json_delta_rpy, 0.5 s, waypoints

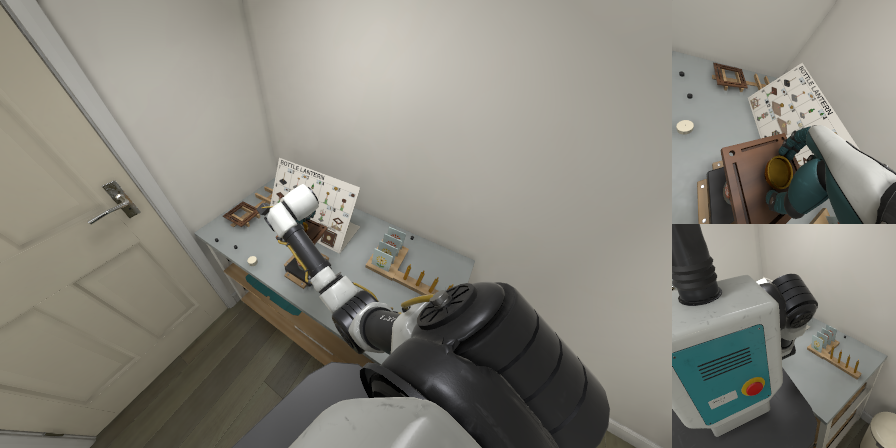R 548 -333 972, 0 0 -100, 85 -52 0, 52, tips 15 13 124, 23 80 125, 6 81 125, -10 40 66, -22 39 60. Base. Head -41 46. Camera 52 -57 1559, 52 -46 -72, -66 -75 0

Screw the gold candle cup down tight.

{"arm": {"position": {"x": 0.5, "y": 0.8, "z": 0.3}, "rotation": {"roll": 0.2, "pitch": 0.2, "yaw": 60.7}, "thumb": {"thumb_x": 0.3, "thumb_y": -0.6, "thumb_z": 0.0}, "index": {"index_x": 0.0, "index_y": -0.1, "index_z": 0.0}, "middle": {"middle_x": -0.1, "middle_y": 0.1, "middle_z": 0.0}, "ring": {"ring_x": 0.0, "ring_y": 0.5, "ring_z": -0.2}, "little": {"little_x": 0.2, "little_y": 0.0, "little_z": 0.1}}, "base": {"forward": 0.0, "left": 0.2, "turn_left": 0.0}}
